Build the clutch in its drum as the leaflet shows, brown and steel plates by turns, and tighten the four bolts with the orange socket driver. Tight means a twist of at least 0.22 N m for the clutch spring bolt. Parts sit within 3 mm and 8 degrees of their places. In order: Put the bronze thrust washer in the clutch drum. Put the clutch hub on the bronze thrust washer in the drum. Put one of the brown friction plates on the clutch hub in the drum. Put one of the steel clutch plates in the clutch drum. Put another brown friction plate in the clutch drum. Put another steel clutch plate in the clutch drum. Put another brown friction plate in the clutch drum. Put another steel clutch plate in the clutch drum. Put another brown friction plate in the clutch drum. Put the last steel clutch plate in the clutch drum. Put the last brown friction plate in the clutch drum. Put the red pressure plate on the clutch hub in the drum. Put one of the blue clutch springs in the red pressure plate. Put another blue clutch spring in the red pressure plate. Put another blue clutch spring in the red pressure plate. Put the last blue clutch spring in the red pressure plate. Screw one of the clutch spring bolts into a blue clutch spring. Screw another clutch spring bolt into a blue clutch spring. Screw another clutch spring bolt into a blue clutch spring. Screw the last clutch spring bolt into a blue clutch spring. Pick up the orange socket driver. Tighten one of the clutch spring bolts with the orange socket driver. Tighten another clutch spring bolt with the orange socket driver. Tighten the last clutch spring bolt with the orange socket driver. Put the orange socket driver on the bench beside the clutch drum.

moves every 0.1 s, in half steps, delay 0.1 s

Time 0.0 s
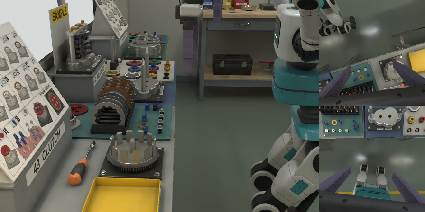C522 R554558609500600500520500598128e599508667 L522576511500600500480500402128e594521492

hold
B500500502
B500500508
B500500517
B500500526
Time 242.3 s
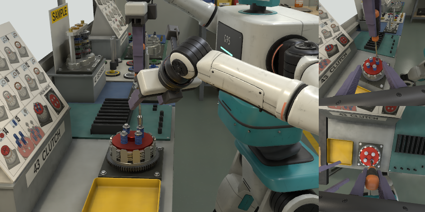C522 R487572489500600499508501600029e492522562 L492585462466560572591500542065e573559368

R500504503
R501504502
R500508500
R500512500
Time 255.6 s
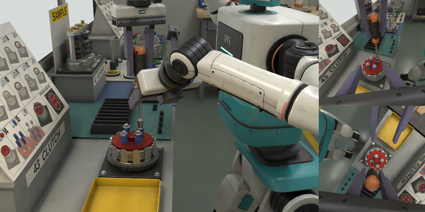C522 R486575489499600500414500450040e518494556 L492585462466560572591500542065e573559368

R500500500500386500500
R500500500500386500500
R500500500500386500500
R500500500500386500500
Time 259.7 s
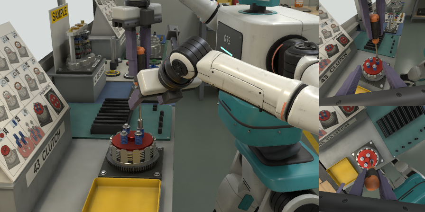C522 R486575489501600499577500564033e497513563 L492585462466560572591500542065e573558368

R498498501503616500500e527468495
R498498501503618500500
R501498502503618500500
R501500502503616500500e535464488
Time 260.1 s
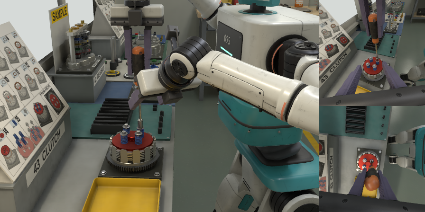C522 R486575489501600499598499480033e503507563 L492585462466560572591500542065e573559368

R501500502503616500500
R501500502502618499500
R501500502502618499500
R503498500502618499500e543470476
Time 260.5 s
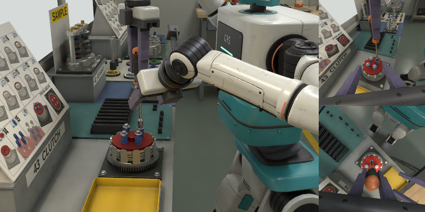C522 R486575489500600499545499411033e510500561 L492585462466560572591500542065e573558368

R503498500502618499500
R503498500502616499500e534480478
R502498499502616499500e517490486
R502498499502618499500e499500496
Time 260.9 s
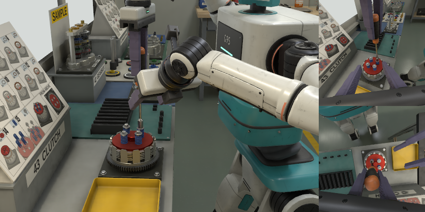C522 R486575489499600500459499409033e519494556 L492585462466560572591500542065e573559368

R500500500499606498500e491506505
R500498500499582498500e492506507
R500498500499558498500
R502498499500536500500
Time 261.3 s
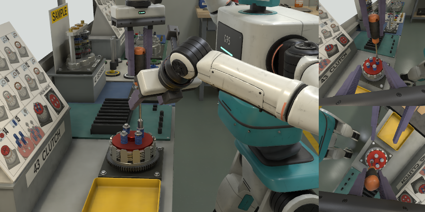C522 R486575489500600500407500464033e518494556 L492585462466560572591500542065e573559368

R502498499500520500510
R500498500500508500507
hold
hold
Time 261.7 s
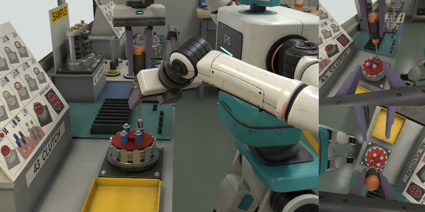C522 R486575489500600501402500482033e520493555 L492585462466560572591500542065e573559368

hold
R500502500
R500502500500478500500
R500502500500432500500
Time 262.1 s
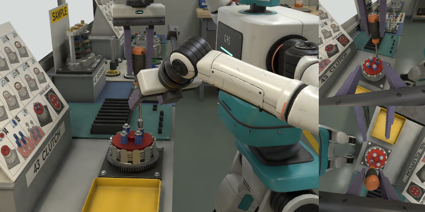C522 R486575489500600501402500482040e519493555 L492585462466560572591500542065e573559368

R500500500500398500500
R501500502500386500500
R500500500500386500500
R500500500500386500500
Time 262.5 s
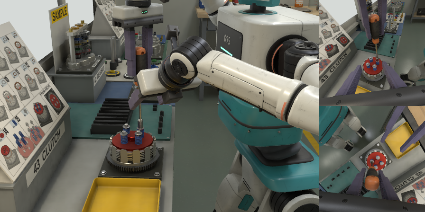C522 R486575489499600500434500425040e512498559 L492585462466560572591500542065e573559368

R500500500500386500500
R500500500500386500500e471528509
R500500500500386500500
R500500500500386500500
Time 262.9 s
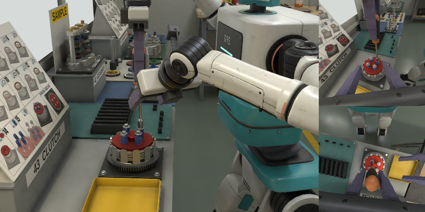C522 R486575489499600500516500401040e505505562 L492585462466560572591500542065e573559368

R500502500500386500500
R500502500502388499500e477526501
R500500500500388500500
R502500499500386500500
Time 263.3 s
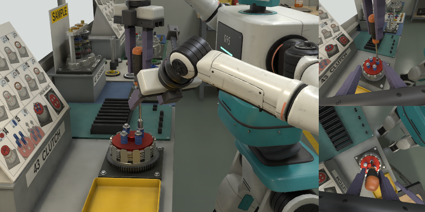C522 R486575489500600500585500448040e499511563 L492585462466560572591500542065e573558368

R500500500500386500500
R500500500500386500500
R500500500500386500500e486524496
R500500500500386500500
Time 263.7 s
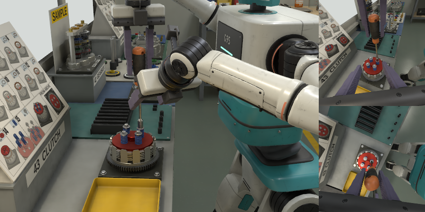C522 R486575489500600499595500532040e494518563 L492585462466560572591500542065e573558368

R500500500500386500500
R500500500500386500500
R500500500501386502500e491518492
R500500500501386502500e502498496
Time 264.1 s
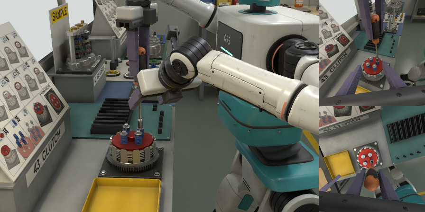C522 R486575489501600499536500593040e491524562 L492585462466560572591500542065e573558368

R502502499502400499500
R500500500500430500500
R500500500500454500500e497504500
R500500500500462500500e504490502
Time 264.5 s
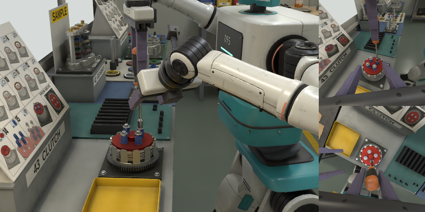C522 R486575489500600500466500594040e490526562 L492585462466560572591500542065e573559368

R500500500500462500500e507484502
R500500500500464500500
R500500500500470500500
hold
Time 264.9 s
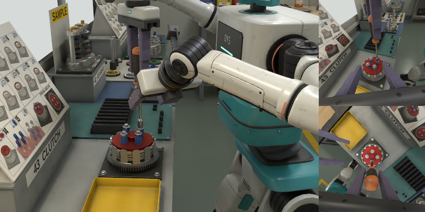C522 R486575489500600500440500580040e491524562 L492585462466560572591500542065e573558368

hold
hold
R500500500500500500460
hold
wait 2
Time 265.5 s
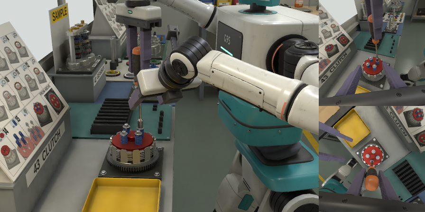C522 R486575489500600500435500576040e491525562 L492585462466560572591500542065e573558368

hold
hold
R500500500500522500500
R500500500500570500500
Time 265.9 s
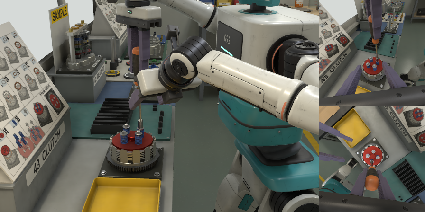C522 R486575489500600500437500577029e491525562 L492585462466560572591500542065e573558368

R500500500500604500500e515472505
R500500500500616500500
R500500500500618500500
R500500500500618500500
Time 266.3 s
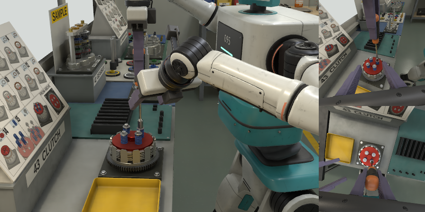C522 R486575489500600500509500600029e493520563 L492585462466560572591500542065e573559368

R500500500500618500500e520468501
R500500500500616500500
R500500500500616500500
R500500500500618500500e524468497
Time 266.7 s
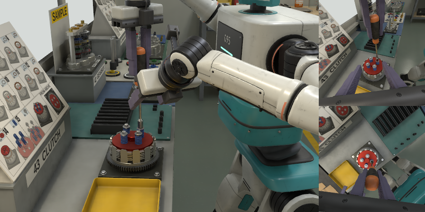C522 R486575489500600499583500556029e497514563 L492585462466560572591500542065e573558368

R500500500500618500500
R500500500500616500500
R500500500500616500500e532466491
R500500500502618499500
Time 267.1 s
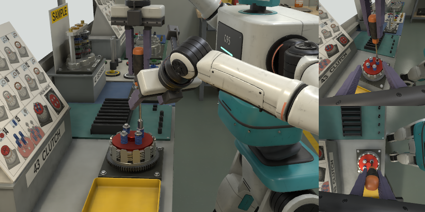C522 R486575489500600499595500470029e502507563 L492585462466560572591500542065e573559368

R500500500500618500500
R503500500500618500500
R502500499500618500500e540466482
R500500500502616499500
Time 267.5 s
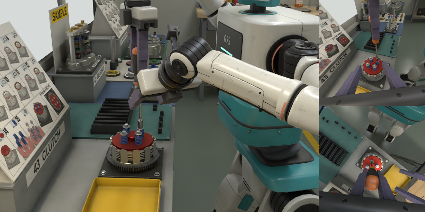C522 R486575489500600499535499406029e509500561 L492585462466560572591500542065e573559368

R500500500502606499500
R500500500500582500500
R500500500500564500500e512494492
R500500500500556500500
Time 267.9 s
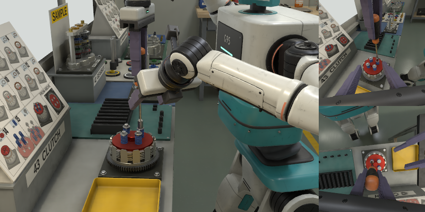C522 R486575489500600500465500406029e517495557 L492585462466560572591500542065e573558368

R500500500500552500500e503498497
R500500500500550500500e494502502
R500500500500544500500
R500500500500532500500
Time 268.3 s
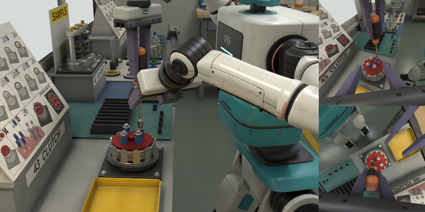C522 R486575489500600500433500426029e517495556 L492585462466560572591500542065e573559368

R500500500500488500500
hold
hold
hold
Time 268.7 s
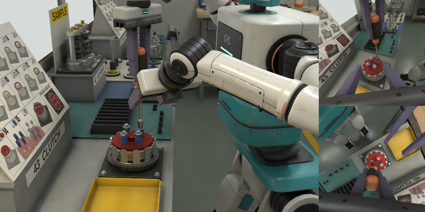C522 R486575489500600500434500425029e517495557 L492585462466560572591500542065e573558368

hold
R500498500
R500494500
R500492500
R500490500
